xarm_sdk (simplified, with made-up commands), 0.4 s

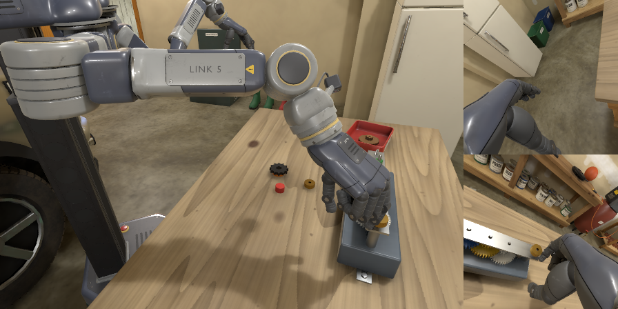R 436 -670 113, 1 -2 -100, 52 -85 2, 27, tips 15 17 124, 15 75 125, 6 43 74, -10 40 66, -22 39 60. L 540 133 187, 0 0 -100, -100 0 0, 96, tips 15 12 123, 21 -106 124, 4 -106 125, -13 -107 122, -28 -104 102. Base. Camera 174 -912 429, 25 81 -53, 95 -32 -5
right.set_servo_cartesian([436.4, -669.9, 113.1, 178.8, -0.1, 31.7])
right.set_gripper_position(238)
right.move_thumb(14.8, 17.4, 124.1)
right.move_index(15.1, 75.3, 125.5)
right.move_middle(6.2, 43.2, 74.4)
right.move_ring(-9.8, 40.2, 65.7)
right.move_little(-21.7, 38.7, 59.5)
left.set_servo_cartesian([540.2, 133.4, 186.6, 179.9, 0.1, -90.0])
left.set_gripper_position(850)
left.move_thumb(15.1, 12.0, 123.1)
left.move_index(21.1, -105.7, 124.2)
left.move_middle(4.0, -106.2, 125.3)
left.move_ring(-12.5, -106.9, 121.5)
left.move_little(-28.1, -104.4, 102.2)
base.move(0.0, 0.0, 0.0)

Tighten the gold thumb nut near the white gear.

right.set_servo_cartesian([467.1, -653.7, 113.9, 178.9, 0.0, 33.3])
right.set_gripper_position(239)
right.move_thumb(14.9, 17.5, 124.1)
right.move_index(15.1, 77.1, 125.5)
right.move_middle(6.2, 43.5, 73.7)
right.move_ring(-9.9, 40.1, 65.1)
right.move_little(-21.5, 38.7, 59.6)
left.set_servo_cartesian([541.3, 133.5, 186.6, 179.8, 0.2, -90.0])
base.move(-0.4, 0.1, 0.0)
